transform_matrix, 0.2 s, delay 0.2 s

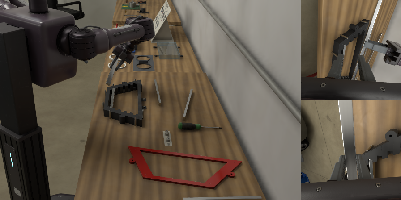R 515 36 140, -31 46 -83, 49 -68 -55, 21. L 429 142 188, 41 -60 -68, 52 -46 72, 30. Base. Camera -798 -1192 845, 72 53 -45, 61 -80 2
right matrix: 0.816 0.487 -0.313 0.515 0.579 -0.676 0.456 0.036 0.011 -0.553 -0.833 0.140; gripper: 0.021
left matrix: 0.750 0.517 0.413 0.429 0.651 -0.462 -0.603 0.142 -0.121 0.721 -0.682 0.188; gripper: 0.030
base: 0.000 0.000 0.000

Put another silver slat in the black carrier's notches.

right matrix: 0.825 0.437 -0.357 0.494 0.564 -0.635 0.528 0.099 0.004 -0.637 -0.771 0.145; gripper: 0.000
left matrix: 0.822 0.369 0.434 0.438 0.570 -0.528 -0.630 0.122 -0.003 0.765 -0.644 0.173
